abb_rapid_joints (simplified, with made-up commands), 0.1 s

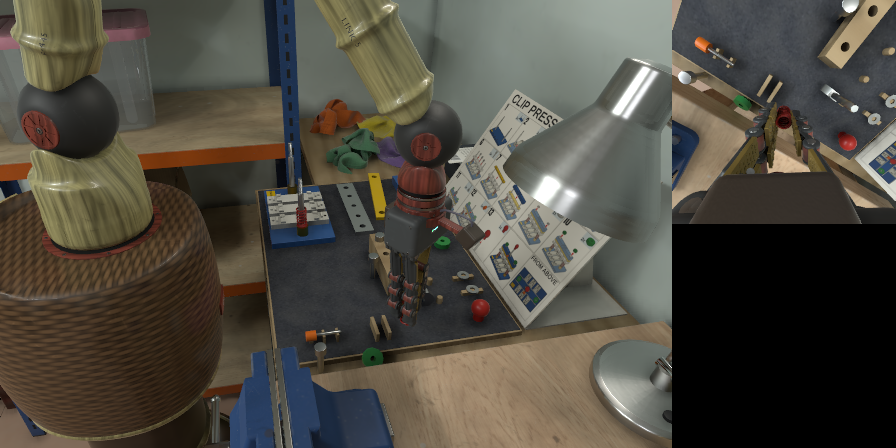R joints 21 13 35 99 0 33 -150, 506 -188 40, 0 0 -100, 78 63 0, 19. Torso joints 249. Camera 309 -720 551, 13 83 -55, 99 -15 0
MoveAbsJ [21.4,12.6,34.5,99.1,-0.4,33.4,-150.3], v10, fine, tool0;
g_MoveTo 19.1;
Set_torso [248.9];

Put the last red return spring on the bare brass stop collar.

MoveAbsJ [16.8,7.8,34.8,103.5,-0.3,33.6,-142.6], v300, fine, tool0;
g_MoveTo 10.3;
